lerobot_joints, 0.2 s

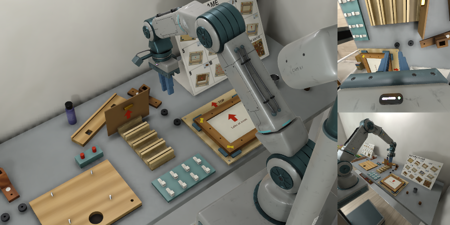R joints -8 42 -10 86 7 65 85, 587 12 170, -24 -1 -97, 97 2 -24, 22. Torso joints 516. Base. Camera -302 644 1224, 55 -40 -73, -58 -81 0
{"j1.pos": -8.1, "j2.pos": 42.5, "j3.pos": -10.1, "j4.pos": 86.5, "j5.pos": 7.0, "j6.pos": 65.4, "j7.pos": 85.0, "grip.pos": 20, "t1.pos": 516.1, "forward.pos": 0.0, "left.pos": 0.0, "turn_left.pos": 0.0}

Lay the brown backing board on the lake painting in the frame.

{"j1.pos": -12.5, "j2.pos": 41.9, "j3.pos": -9.7, "j4.pos": 84.3, "j5.pos": 7.8, "j6.pos": 62.5, "j7.pos": 89.6, "grip.pos": 20, "t1.pos": 516.1, "forward.pos": 0.2, "left.pos": 0.0, "turn_left.pos": 0.0}
